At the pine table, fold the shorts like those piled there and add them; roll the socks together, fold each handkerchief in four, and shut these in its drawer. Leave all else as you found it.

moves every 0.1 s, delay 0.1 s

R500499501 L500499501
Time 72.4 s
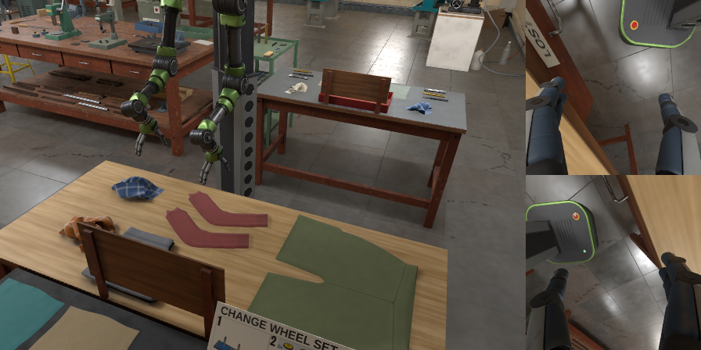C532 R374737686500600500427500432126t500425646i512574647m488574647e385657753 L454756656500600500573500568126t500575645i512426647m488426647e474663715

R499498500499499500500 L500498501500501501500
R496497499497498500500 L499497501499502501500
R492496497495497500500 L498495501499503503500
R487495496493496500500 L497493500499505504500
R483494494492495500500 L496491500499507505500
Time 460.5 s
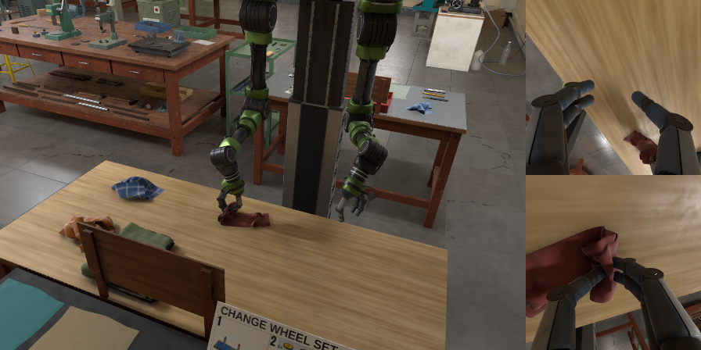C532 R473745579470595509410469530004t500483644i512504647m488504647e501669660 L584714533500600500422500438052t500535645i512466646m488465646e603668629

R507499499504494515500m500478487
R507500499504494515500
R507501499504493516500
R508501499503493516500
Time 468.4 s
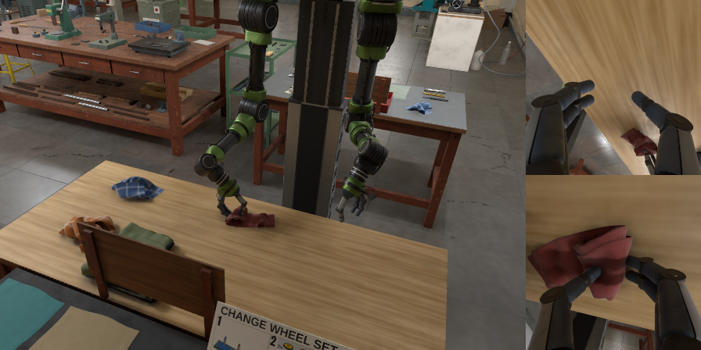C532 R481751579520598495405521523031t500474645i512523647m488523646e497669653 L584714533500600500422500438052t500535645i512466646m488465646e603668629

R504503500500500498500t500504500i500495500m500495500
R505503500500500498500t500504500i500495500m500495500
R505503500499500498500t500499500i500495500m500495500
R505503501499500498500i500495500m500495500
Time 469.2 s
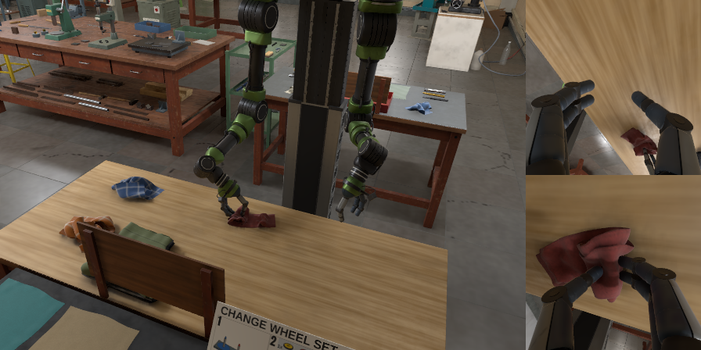C532 R483752578528596493407529522021t500476645i512514647m488513647e496669652 L584714533500600500422500438052t500535645i512466646m488465646e603668629

R503502501500500498500i500494500m500494500
Ri500493499m500494499
Ri500493499m500494499
Ri500493499m500494499
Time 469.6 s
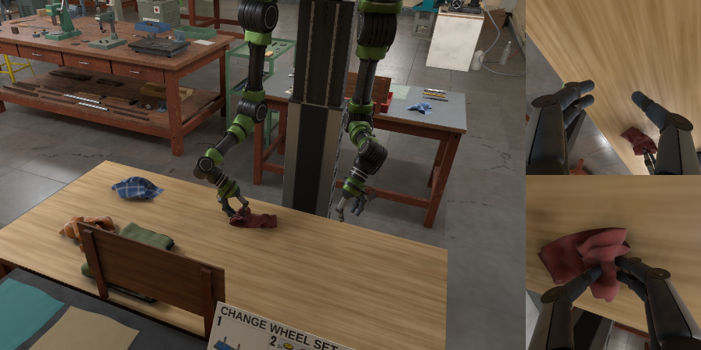C532 R484752578530595493407531522018t500474645i512509647m488508647e496669651 L584714533500600500422500438052t500535645i512466646m488465646e603668629

Ri500493499m500494500
Rt500501500i500493499
Rt500501500i500493499m500494500
Rt500507498i500493497m500494497
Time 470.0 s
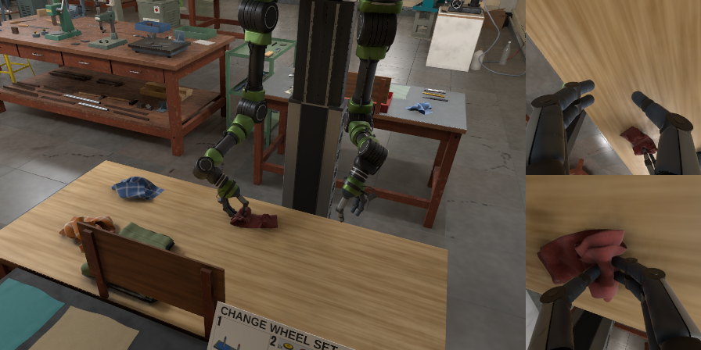C532 R484752578530595493407531522016t500472646i512505648m488505648e496669651 L584714533500600500422500438052t500535645i512466646m488465646e603668629

Rt500520493i500486492m500486492
Rt500530487i500479487m500479487
Rt500529487i500479487m500480488
Ri500480489
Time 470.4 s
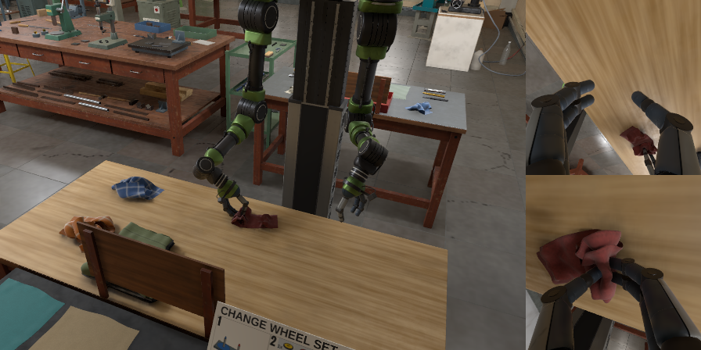C532 R484752578530595493407531522006t500478643i512501645m488501645e496669651 L584714533500600500422500438052t500535645i512466646m488465646e603668629

Rt500526489
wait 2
R501501502501500502500
R502500502501500503500
R502499501501499505500
R502497501502499507500
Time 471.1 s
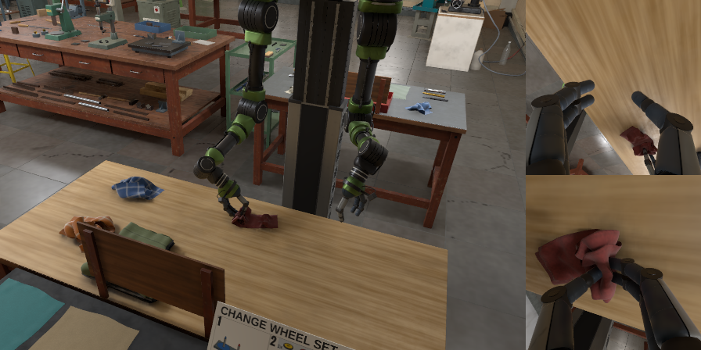C532 R484752578527596493407528522006t500478643i512501645m488501645e496669652 L584714533500600500422500438052t500535645i512466646m488465646e603668629

R502496501502499510500
R503494501503499512500
R504493501503499514500
R505492501503499516500
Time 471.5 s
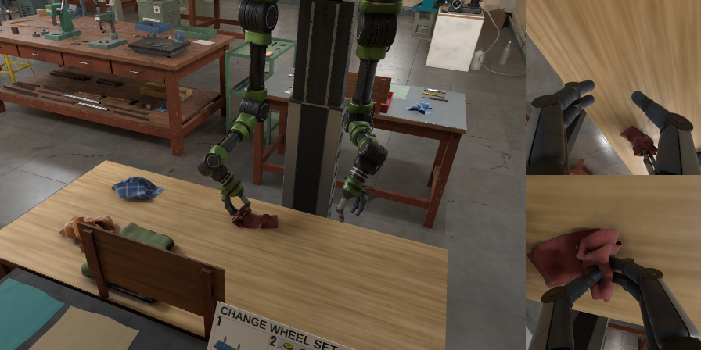C532 R484750578514599497404515522006t500478643i512501646m488501645e499669655 L584714533500600500422500438052t500535645i512466646m488465646e603668629

R505492500503499517500i500480488
R505493501503498517500
R506492500503498517500
R507493500503497517500
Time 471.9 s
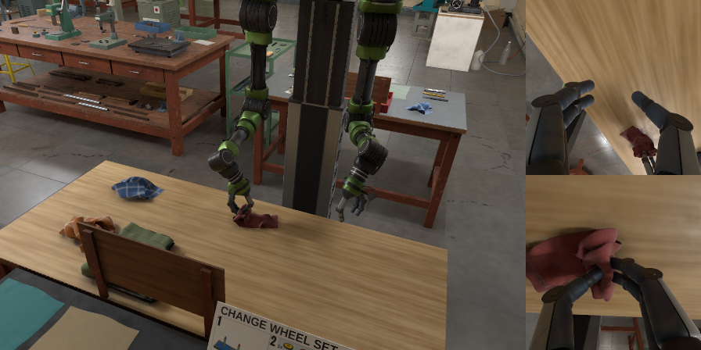C532 R485747578494600501402494520005t500479643i512501646m488501646e501669660 L584714533500600500422500438052t500535645i512466646m488465646e603668629

R508493500502497517500
R508493500502497516500
R508495500502497516500
R508497500503497517500
